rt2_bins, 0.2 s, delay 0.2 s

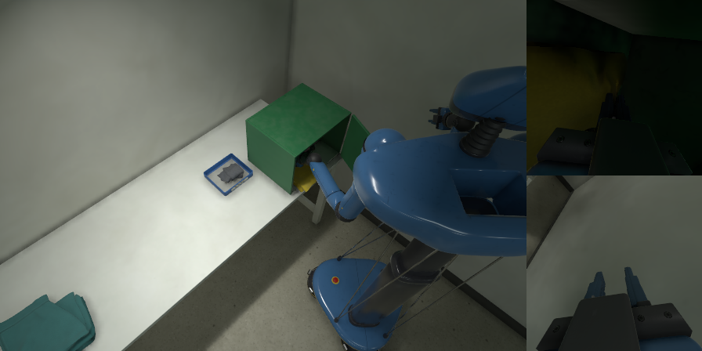R 549 -177 1239, 81 8 -58, 58 6 81, 38. L 549 487 918, 59 57 -57, 42 39 82, 8. Base. Camera -591 569 2270, 59 3 -80, 4 -100 0

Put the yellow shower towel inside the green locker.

0 128 128 128 128 128 128 152 138 138 122 125 131 128 239 128 128 128
